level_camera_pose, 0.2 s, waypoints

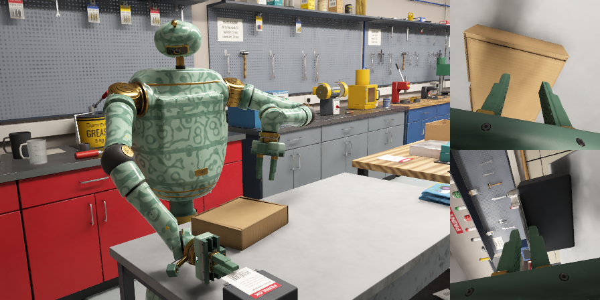R 1 449 852, 63 0 -77, 0 100 0, 13. L 128 362 1365, -13 98 -16, 78 0 -63, 42. Base. Camera 525, -1 19 98, 100 4 0
R500612463563500423500600500013 L532590591487598484578500437042 B500500500

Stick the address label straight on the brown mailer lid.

R502612461563500423500600500013
